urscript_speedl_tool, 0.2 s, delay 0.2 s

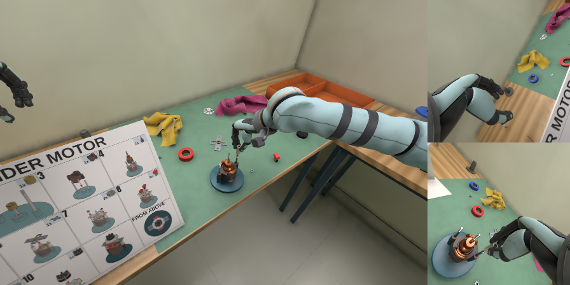R 81 370 378, -5 100 0, -59 -3 81, 5, tips 13 27 105, 20 45 106, 5 45 106. L -348 179 271, 0 100 0, 23 0 -97, 35, tips 13 -16 104, 20 -63 105, 5 -63 105. Base. Camera 507, 1 69 73, 100 -2 0

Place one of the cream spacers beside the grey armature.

speedl(in_tool([-0.003, -0.003, 0.021, 0.00, 0.00, 0.00]), a=5) # right
rq_move(255) # right
set_thumb([0.000, 0.000, 0.000]) # right
set_index([0.000, 0.000, 0.000]) # right
set_middle([0.000, 0.000, 0.000]) # right
speedl(in_tool([0.000, 0.000, 0.000, 0.00, 0.00, 0.00]), a=5) # left
rq_move(146) # left
set_thumb([0.000, 0.000, 0.000]) # left
set_index([0.000, 0.000, 0.000]) # left
set_middle([0.000, 0.000, 0.000]) # left
set_base([0.000, 0.000, 0.00])
